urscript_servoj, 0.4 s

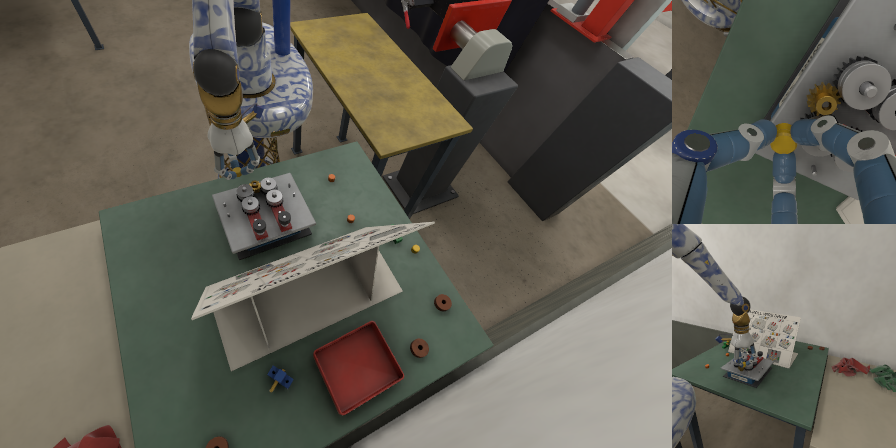R joints 17 14 -4 126 1 40 -24, 390 -127 119, 0 -1 -100, 100 4 0, 14, tips 0 -15 146, 13 7 145, -13 8 146. Torso joints 575. Base. Camera 914 -191 725, -42 31 -85, 42 90 12
servoj([0.3013, 0.2407, -0.0695, 2.2004, 0.0196, 0.6948, -0.4234])
rq_move(230)
set_thumb([0.000, -0.015, 0.146])
set_index([0.013, 0.007, 0.145])
set_middle([-0.013, 0.008, 0.146])
set_torso([0.575])
set_base([0.000, 0.000, 0.0000])

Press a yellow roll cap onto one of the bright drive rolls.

servoj([0.2721, 0.3082, -0.0571, 2.0666, 0.0208, 0.7631, -0.3816])
rq_move(254)
set_thumb([0.000, -0.004, 0.140])
set_index([0.000, 0.000, 0.138])
set_middle([0.001, -0.001, 0.138])
set_base([0.000, 0.000, -0.0003])
